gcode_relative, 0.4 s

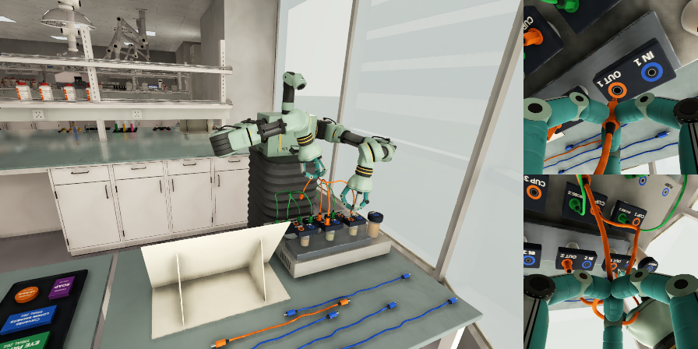R 454 -67 327, 7 41 -91, 16 89 42, 0, tips 0 -8 133, 7 4 133, -5 5 132. L 545 44 206, -2 -15 -99, 8 99 -15, 8, tips 0 13 132, 10 -5 131, -11 -6 131. Base. Camera 1248 -634 658, -87 36 -33, 37 93 4

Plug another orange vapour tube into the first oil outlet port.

T1 G91 G1 X0.6 Y0.2 Z-1.1 A0.2 B0.2 C0.1 S11.7
T2 G91 G1 X0.0 Y0.0 Z0.0 A0.0 B0.0 C0.0 S0.0
